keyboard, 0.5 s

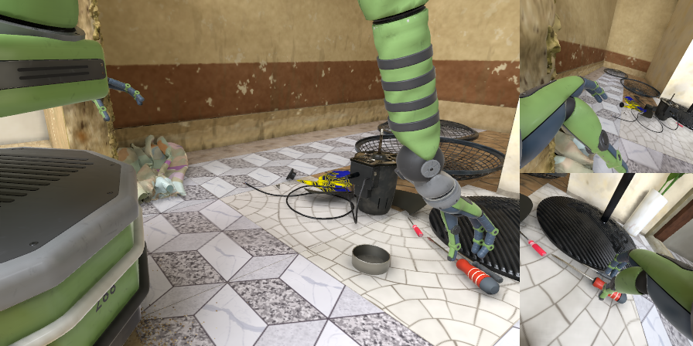R 401 398 628, 6 100 1, 98 -6 20, 45, tips 17 43 146, 23 104 144, 6 104 144. L -392 145 998, 75 64 -15, -39 24 -89, 118, tips 15 27 141, 23 -110 144, 6 -110 144. Camera 452, 0 33 95, 100 0 0

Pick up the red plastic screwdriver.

R> d6 f29 s6 x1
